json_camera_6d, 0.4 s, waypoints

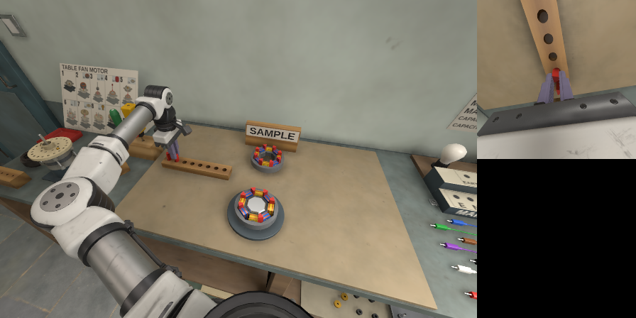R -237 -19 728, -1 73 68, -25 66 -71, 12. Base. Head 14 43. Camera 552, 0 -74 -68
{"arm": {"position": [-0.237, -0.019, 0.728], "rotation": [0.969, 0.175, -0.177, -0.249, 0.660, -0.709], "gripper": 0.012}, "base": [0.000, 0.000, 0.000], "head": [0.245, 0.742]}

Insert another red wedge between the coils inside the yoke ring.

{"arm": {"position": [-0.237, -0.029, 0.719], "rotation": [0.969, 0.175, -0.177, -0.248, 0.660, -0.709], "gripper": 0.000}, "base": [0.000, 0.000, 0.000], "head": [0.244, 0.742]}
